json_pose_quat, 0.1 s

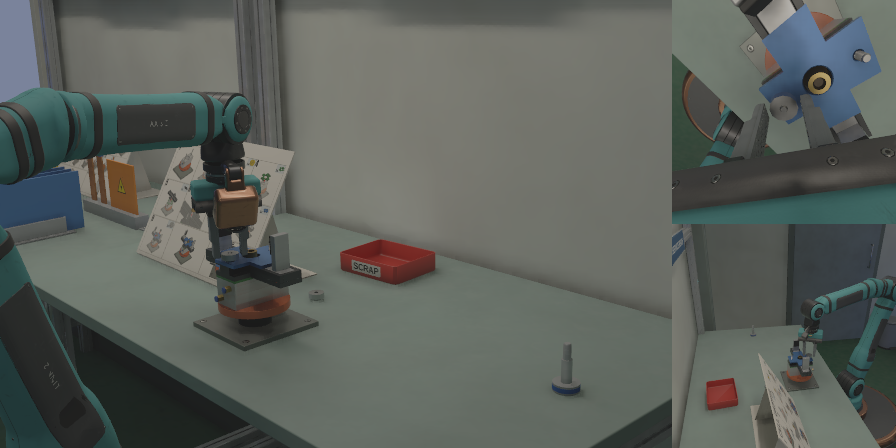R 372 120 153, 0 0 -100, 92 -38 0, 36. Camera -416 -1111 584, 62 74 -26, 76 -65 -4
{"arm": {"position": [0.372, 0.120, 0.153], "rotation": [0.002, -0.831, -0.556, 0.001], "gripper": 0.036}}

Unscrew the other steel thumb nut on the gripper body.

{"arm": {"position": [0.372, 0.120, 0.149], "rotation": [0.002, -0.831, -0.557, 0.001]}}
